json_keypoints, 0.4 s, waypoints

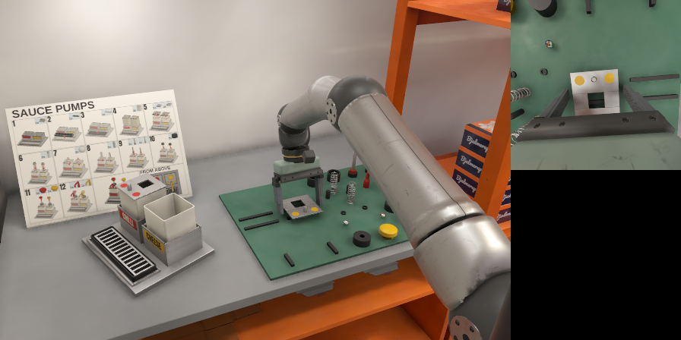R 665 -75 831, -26 0 -97, 0 100 0, 102. Camera -176 382 1458, 81 -32 -48, -37 -93 -1
{"arm": {"points": [696.4, -74.6, 947.0, 665.1, -135.5, 831.3, 665.0, -14.0, 831.1]}}

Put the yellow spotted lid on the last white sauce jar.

{"arm": {"points": [696.3, -74.8, 946.2, 665.1, -122.7, 830.4, 665.1, -27.2, 830.3]}}
